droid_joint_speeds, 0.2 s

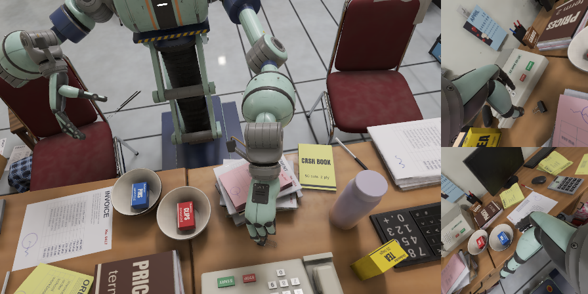R joints 50 61 -27 135 -117 89 -53, 495 -215 236, 34 73 -59, 65 -64 -42, 96, tips 15 -12 123, 21 106 124, 4 106 125, -13 107 122. L joints 78 13 -48 41 43 -60 -9, 817 187 131, 18 19 -97, -91 42 -8, 31, tips 15 -15 124, 15 -79 125, 6 -43 74, -10 -40 66. Torso joints 279. Camera 1001 120 747, -56 -1 -83, 12 99 -9

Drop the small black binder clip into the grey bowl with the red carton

[-0.04, -0.01, 0.00, 0.01, -0.03, -0.01, 0.00, 0.00, 0.000, 0.000, 0.000, 0.000, 0.000, 0.000, 0.000, 0.000, 0.000, 0.000, 0.000, 0.000, -0.02, -0.01, 0.02, -0.01, -0.02, 0.01, -0.01, 0.68, 0.000, 0.000, 0.000, 0.000, 0.000, 0.000, 0.000, 0.000, 0.000, 0.000, 0.000, 0.000, -0.093]
